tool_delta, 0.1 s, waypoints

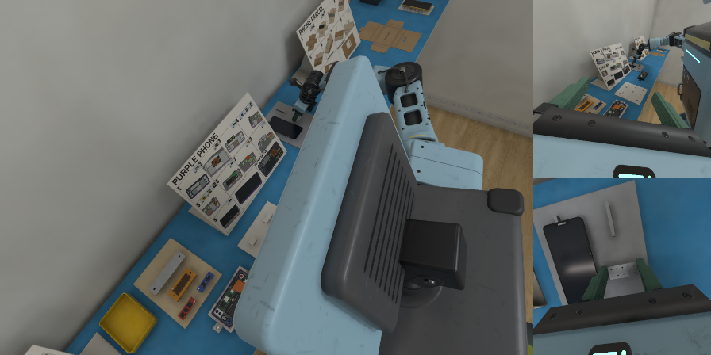R 49 892 818, -27 95 18, 53 0 85, 51. L -186 572 -138, 8 16 98, 98 15 -11, 110. Base. Camera 1760, -9 87 49, 100 10 0

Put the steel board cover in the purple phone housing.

R512495458500500501498 L501501500500500500500 B500500500
